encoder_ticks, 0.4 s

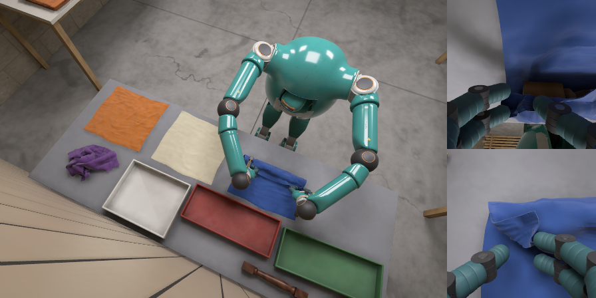R joints 108 32 -89 49 122 -106 -51, 508 -98 52, -59 0 -81, 0 100 0, 22, tips 0 -20 145, 12 19 146, -12 19 146. L joints 104 41 -83 53 -65 109 -54, 512 169 49, -59 0 -81, -1 -100 0, 21, tips 0 20 145, 12 -18 146, -12 -18 146. Torso joints 411. Base. Camera 922 -72 1116, -39 -15 -91, -40 92 2
3280,2415,1039,2603,3434,841,1472,22,0,-20,145,12,19,146,-12,19,146,3229,2511,1105,2654,1308,3288,1429,21,0,20,145,12,-18,146,-12,-18,146,411,0,0,2048

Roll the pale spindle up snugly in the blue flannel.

3290,2417,1041,2598,3416,850,1466,31,0,-25,145,12,23,146,-12,24,146,3240,2516,1106,2653,1292,3273,1424,32,0,25,145,12,-24,146,-12,-24,146,411,0,0,2048
